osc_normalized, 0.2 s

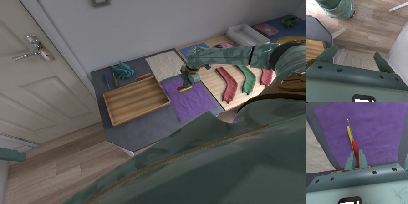R 387 -438 78, 1 -1 -100, -99 12 -1, 12. L 326 300 301, -1 0 -100, 17 99 0, 110. Base. Head -31 59. Camera 100 -35 652, 43 -27 -86, -52 -85 0

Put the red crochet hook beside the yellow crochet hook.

[0.000, -0.048, -0.097, 0.000, 0.000, 0.000, 0.87, 0.000, 0.000, 0.000, 0.000, 0.000, 0.000, -1.00, 0.000, 0.000, 0.000, 0.000, 0.000]
